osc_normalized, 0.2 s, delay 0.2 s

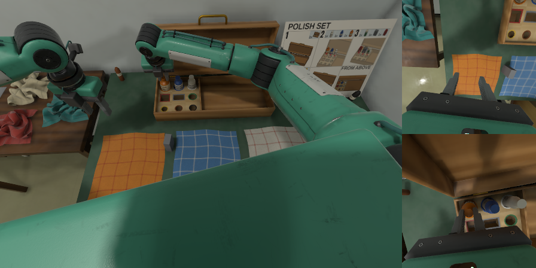R 688 -6 877, 26 -5 -96, -22 -98 0, 20. L 492 204 980, 0 1 -100, -34 -94 -1, 48. Base. Head -15 62. Camera 118 -15 1408, 45 -12 -88, -26 -97 0

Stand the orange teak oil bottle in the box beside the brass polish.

[0.000, 0.000, 0.000, 0.000, 0.000, 0.000, 0.40, 0.000, 0.000, 0.000, 0.000, 0.000, 0.000, 0.12, 0.000, 0.000, 0.000, 0.000, 0.000]
